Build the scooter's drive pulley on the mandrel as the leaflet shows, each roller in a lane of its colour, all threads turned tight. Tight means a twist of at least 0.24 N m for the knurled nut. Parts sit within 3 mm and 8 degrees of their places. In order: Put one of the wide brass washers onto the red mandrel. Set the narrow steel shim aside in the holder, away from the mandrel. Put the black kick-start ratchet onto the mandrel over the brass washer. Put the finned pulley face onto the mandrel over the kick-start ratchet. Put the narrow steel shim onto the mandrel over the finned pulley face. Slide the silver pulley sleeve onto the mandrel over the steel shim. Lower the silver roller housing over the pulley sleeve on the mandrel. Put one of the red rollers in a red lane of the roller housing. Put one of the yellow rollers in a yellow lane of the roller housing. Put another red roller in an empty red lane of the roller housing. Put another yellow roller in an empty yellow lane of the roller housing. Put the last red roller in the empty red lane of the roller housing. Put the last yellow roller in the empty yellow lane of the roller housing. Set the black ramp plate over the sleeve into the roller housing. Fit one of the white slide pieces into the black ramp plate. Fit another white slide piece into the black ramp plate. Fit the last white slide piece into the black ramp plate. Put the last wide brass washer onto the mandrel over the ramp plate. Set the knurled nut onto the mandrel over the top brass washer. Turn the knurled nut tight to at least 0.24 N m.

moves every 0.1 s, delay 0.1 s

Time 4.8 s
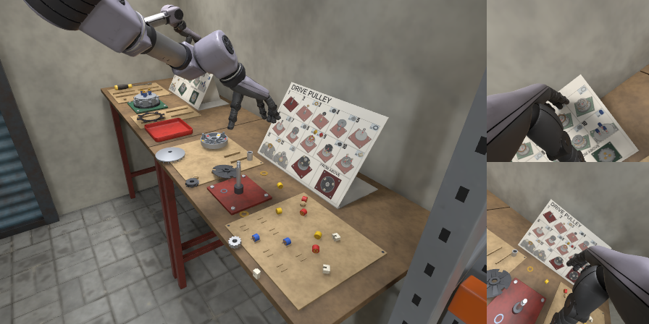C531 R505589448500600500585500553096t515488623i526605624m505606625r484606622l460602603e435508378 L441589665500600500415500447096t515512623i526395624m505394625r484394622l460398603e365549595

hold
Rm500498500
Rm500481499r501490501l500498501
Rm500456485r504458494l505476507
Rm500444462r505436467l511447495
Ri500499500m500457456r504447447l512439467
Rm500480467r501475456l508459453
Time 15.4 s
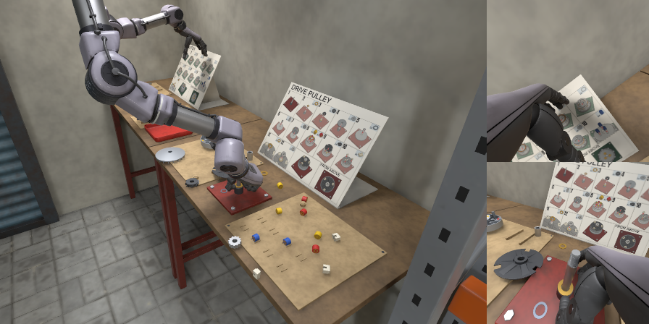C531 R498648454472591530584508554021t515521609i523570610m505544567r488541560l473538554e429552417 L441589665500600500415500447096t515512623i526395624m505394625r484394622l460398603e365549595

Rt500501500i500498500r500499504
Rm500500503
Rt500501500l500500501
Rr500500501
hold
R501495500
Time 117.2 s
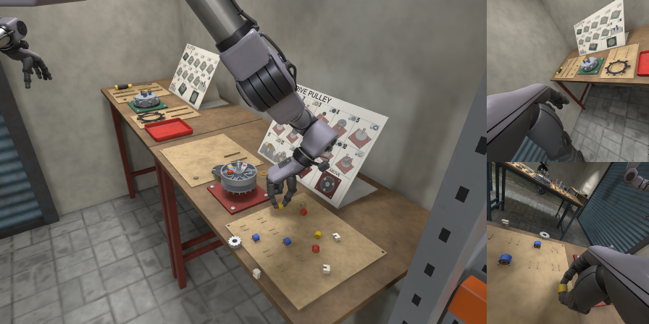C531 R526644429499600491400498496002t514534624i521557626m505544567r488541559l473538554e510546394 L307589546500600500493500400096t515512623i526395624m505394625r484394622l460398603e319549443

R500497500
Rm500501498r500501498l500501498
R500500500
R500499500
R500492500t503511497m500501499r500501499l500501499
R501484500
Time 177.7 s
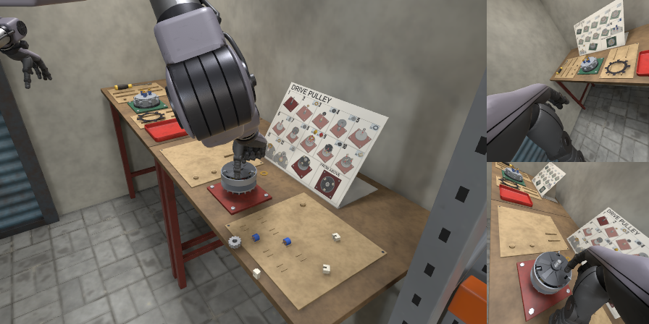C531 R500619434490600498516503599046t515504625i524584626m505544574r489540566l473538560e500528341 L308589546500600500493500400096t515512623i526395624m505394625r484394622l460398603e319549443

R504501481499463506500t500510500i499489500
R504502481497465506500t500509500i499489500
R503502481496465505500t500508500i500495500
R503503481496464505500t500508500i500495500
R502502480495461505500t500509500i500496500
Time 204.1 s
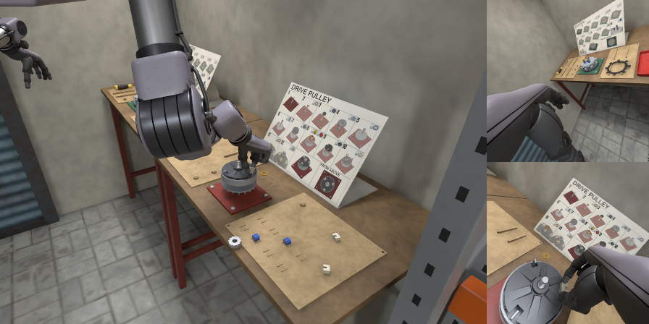C531 R506626449497600506576498565005t514533624i522560625m505545563r488543555l472540551e474551355 L307589546500600500493500400096t515512623i526395624m505394625r484394622l460398603e319549443

R500502500
R500502500500499500500
R501501502500495500500
R502501503500491500500
hold
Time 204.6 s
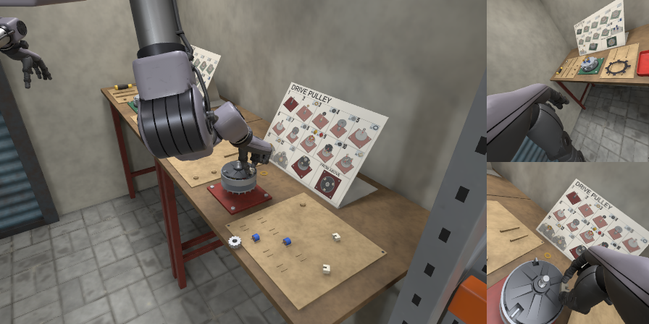C531 R507627449497600505573498568005t514533624i522560625m505545563r488543555l472540551e475551355 L307589546500600500493500400096t515512623i526395624m505394625r484394622l460398603e319549443

R500500500500499500500t502509498i499492498
Rt501503499i500497499
Rt500499500i500500499
Ri500500499
Rt500499500i500501500
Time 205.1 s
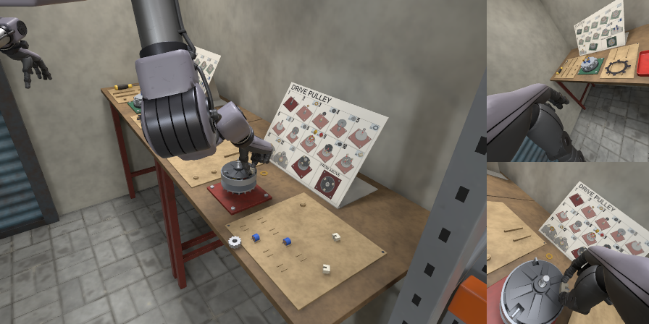C531 R507627449497600505571498570007t514532624i522562625m505545563r488543555l472540551e476550355 L307589546500600500493500400096t515512623i526395624m505394625r484394622l460398603e319549443

Rt500499500
Rt500498500i500502500
Rt500497500
hold
Rt500499500
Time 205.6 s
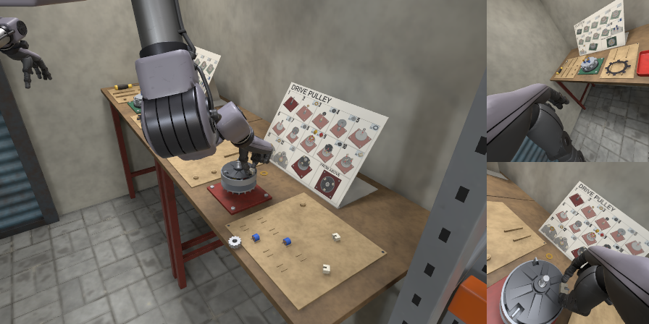C531 R507627449497600505571498570011t514529624i522564625m505545563r488543555l472540551e476550355 L307589546500600500493500400096t515512623i526395624m505394625r484394622l460398603e319549443

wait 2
R500492500t500496500i500503500m500499503r500499503l500499502
R503486498500501500500t501496500i500504500m500499507r500497506l500499504
R514489488500507500500m500498507r500497506l500499505
R526498477499515500500m500499507r500498507l500499505
R535504469499530500500m500500505l500499504
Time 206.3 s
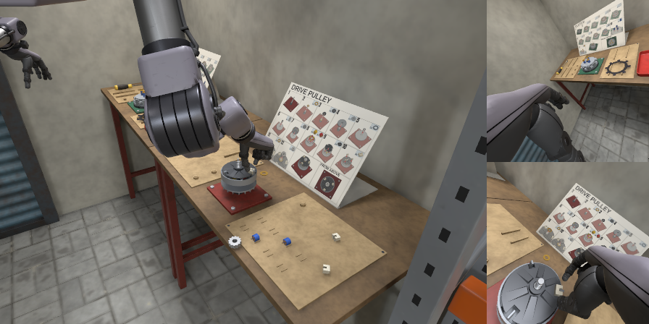C531 R510624446497600506576499565015t514525624i522568625m505543569r489540561l473538555e481547351 L307589546500600500493500400096t515512623i526395624m505394625r484394622l460398603e319549443

R538505468499543499500r500500504l500499503
R537506468499550498500
R537507468498552498500m500500501l500500501
R536507469498552499500l500500501
R536508469498552499500
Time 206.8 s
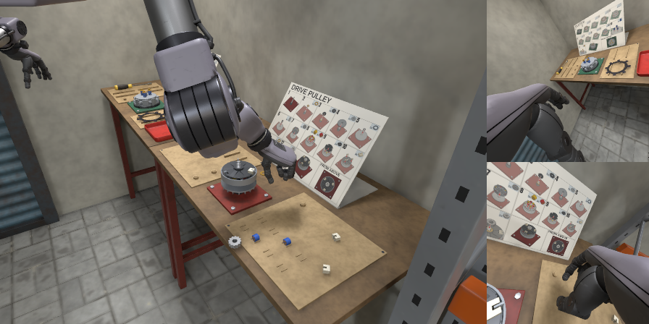C531 R529627429502600504600499493016t515525624i522568625m505543574r489540566l473537559e488547356 L307589546500600500493500400096t515512623i526395624m505394625r484394622l460398603e319549443

R537509469498552499500
R537510468498553500500
R537511469497553501500
R537513469497552501500
R536517470498548501500
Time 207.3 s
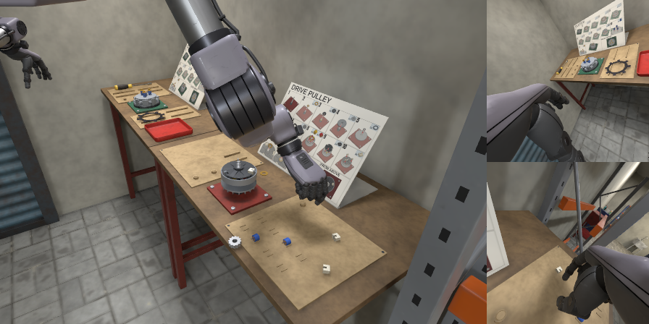C531 R548632412503600499555497416016t515525624i522568625m505543574r489540566l473537560e503546370 L307589546500600500493500400096t515512623i526395624m505394625r484394622l460398603e319549443

R535520470498542501500
R525520478499527501500
R514517488500513500500
R504511495
hold
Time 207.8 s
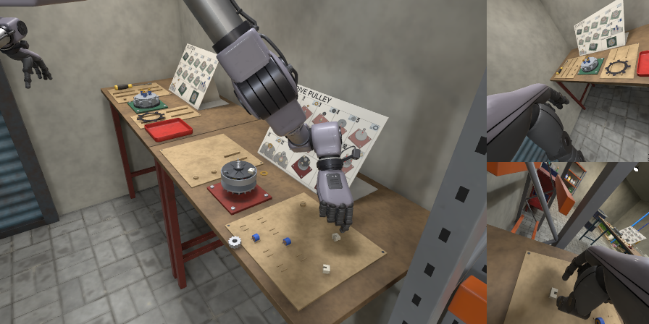C531 R560641401501600496506496400016t515525624i522568625m505543574r489540566l473537560e508546384 L307589546500600500493500400096t515512623i526395624m505394625r484394622l460398603e319549443

hold
hold
R500507500
R500514500
R499516501
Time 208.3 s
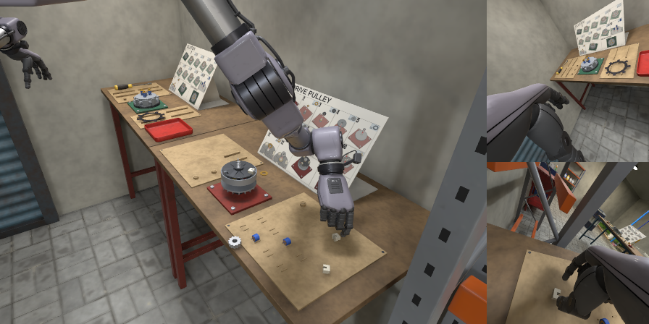C531 R560644401501600496506496400016t515525624i522568625m505543574r489540566l473537560e507548388 L307589546500600500493500400096t515512623i526395624m505394625r484394622l460398603e319549443

R500514501500500500500
R500511500
R500507500
hold
hold
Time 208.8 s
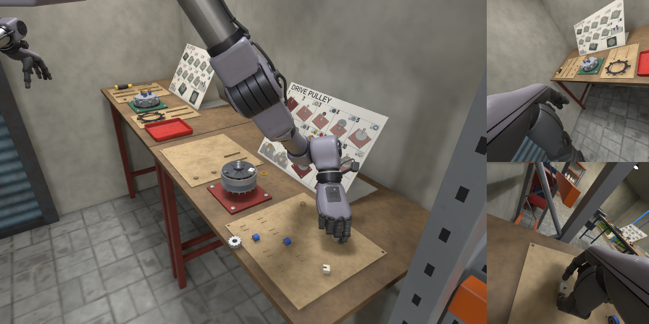C531 R560649401501600496506496400016t515525624i522568625m505543574r489540566l473537560e504550395 L307589546500600500493500400096t515512623i526395624m505394625r484394622l460398603e319549443

hold
Rt501503500i500498500
R500501500t501504500i500497500
Rt500504500
Rt500503500i500497500
Rt500503500i500497500
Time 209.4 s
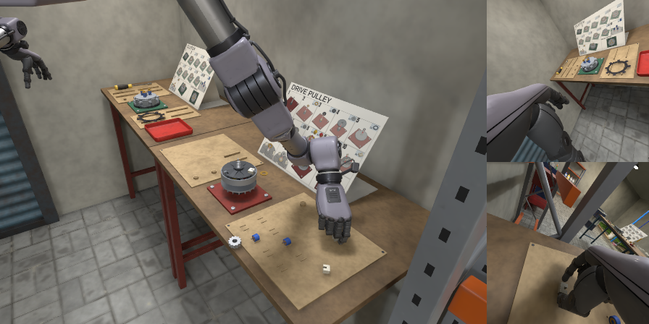C531 R560649401501600496506496400010t515529624i522565625m505543574r489540566l473537560e504550395 L307589546500600500493500400096t515512623i526395624m505394625r484394622l460398603e319549443

Rt500503500i500497500
Rt500503500i500496500
Rt500503500i500496500
Rt500499500i500500501
Rt501503499i500497499l500500499
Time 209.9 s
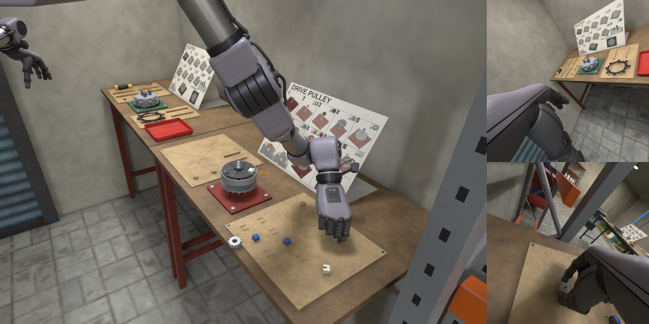C531 R560649401501600496506496400006t515532624i522562626m505543574r489540566l473537560e504550395 L307589546500600500493500400096t515512623i526395624m505394625r484394622l460398603e319549443

Rt501508497i500493497m500500497r500500497l500500498
Rt501511497i499490496l500500497
R500499500m500500497r500500497
R500497500m500500497r500500497l500500498
R500494500i499491497m500500497l500500498
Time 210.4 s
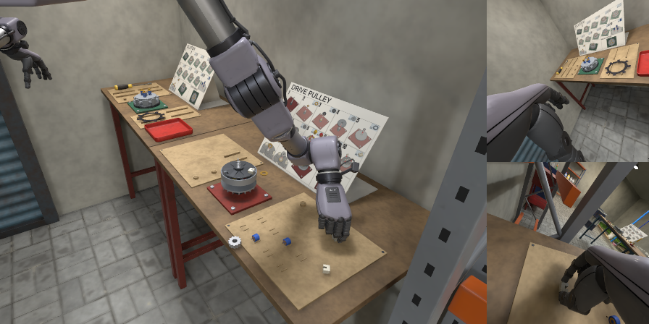C531 R560649401501600496506496400004t514533624i522561625m505543570r489540562l473537557e504550394 L307589546500600500493500400096t515512623i526395624m505394625r484394622l460398603e319549443

R500491500m500500497r500500497l500500498
R500489500m500500497r500500497l500500498
R501487500
R500490500m500500497r500501497l500501498
hold
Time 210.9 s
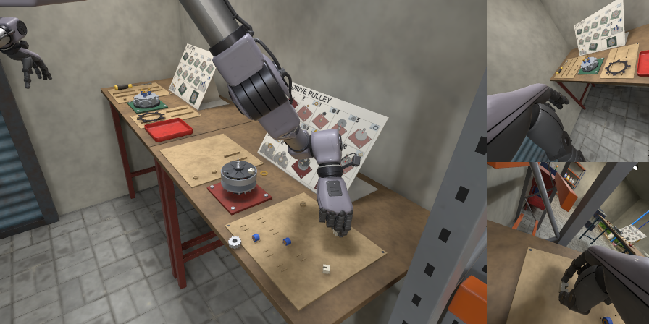C531 R560644401501600496506496400004t514533624i522561625m505543566r489540558l473537554e506548388 L307589546500600500493500400096t515512623i526395624m505394625r484394622l460398603e319549443

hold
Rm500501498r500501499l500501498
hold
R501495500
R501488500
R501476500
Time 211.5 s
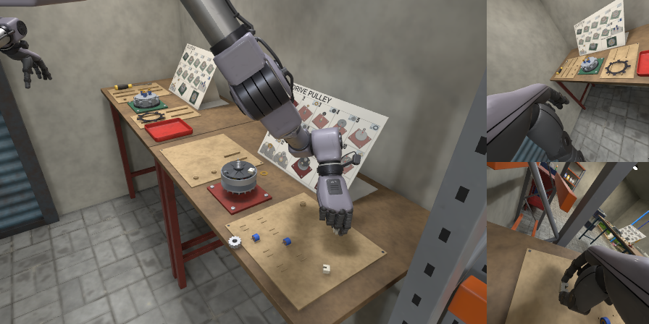C531 R560642401501600496506496400005t514533624i522561625m505544563r488542556l472539551e508546384 L307589546500600500493500400096t515512623i526395624m505394625r484394622l460398603e319549443

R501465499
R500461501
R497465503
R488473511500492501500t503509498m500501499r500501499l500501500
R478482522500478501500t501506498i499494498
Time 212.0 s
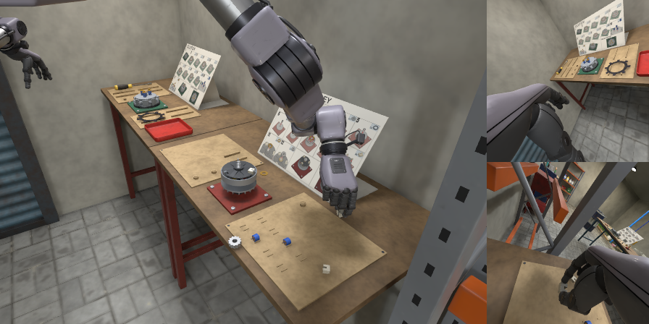C531 R560625402502600496507496400000t515539622i521554623m505544563r488542556l472539551e518534371 L307589546500600500493500400096t515512623i526395624m505394625r484394622l460398603e319549443

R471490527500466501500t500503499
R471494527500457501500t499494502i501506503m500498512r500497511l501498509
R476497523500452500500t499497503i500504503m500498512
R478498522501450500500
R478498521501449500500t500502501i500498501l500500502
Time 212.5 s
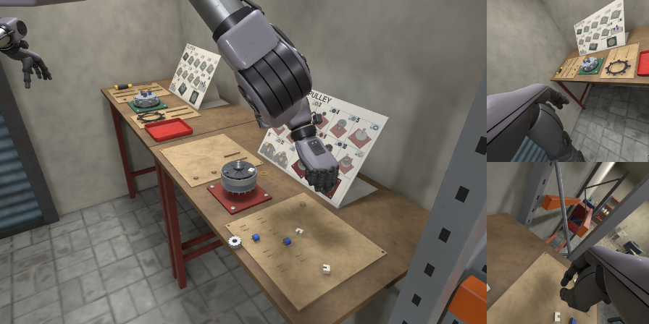C531 R547621415502600497569497427000t515537624i521557625m505543573r489540565l473538559e506540361 L307589546500600500493500400096t515512623i526395624m505394625r484394622l460398603e319549443

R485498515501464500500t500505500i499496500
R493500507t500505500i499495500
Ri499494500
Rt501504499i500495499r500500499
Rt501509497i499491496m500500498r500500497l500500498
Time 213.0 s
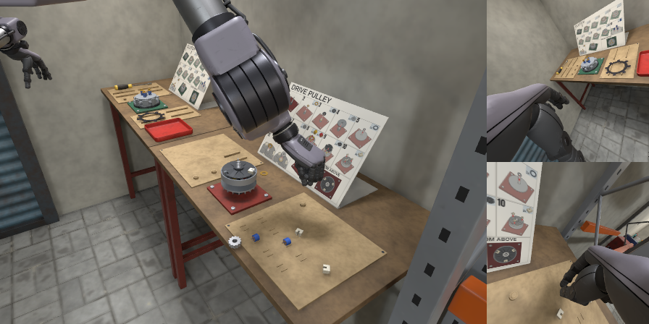C531 R542620420503600499592497460000t515541625i521553626m505543574r489540566l473538560e502540357 L307589546500600500493500400096t515512623i526395624m505394625r484394622l460398603e319549443

R499501497499501500500t501507497i500494497r500500498
R497503491499502500500t500497499i500503499m500500499l500500499
R494511482495508501500t501486500i501513500m500500501r500500502l500500501
R492524474489517503500t501482501i502516501m500500502
R492536474486524504500
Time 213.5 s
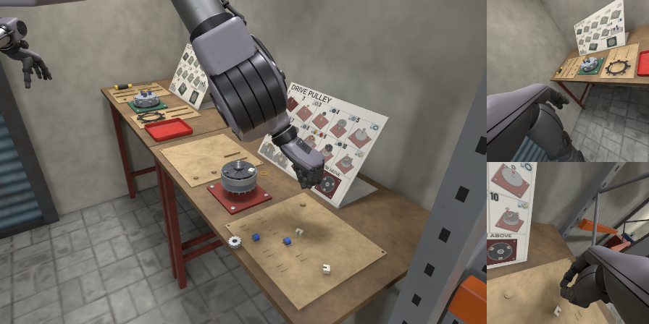C531 R541623414501600494588496453000t515536624i521558625m505543573r489540565l473538559e498543358 L308589546500600500493500400096t515512623i526395624m505394625r484394622l460398603e319549443

R494542480485525505500
R496539487488521505500i500502500
R497528495493513504500
R499515497497505502500
R500507498
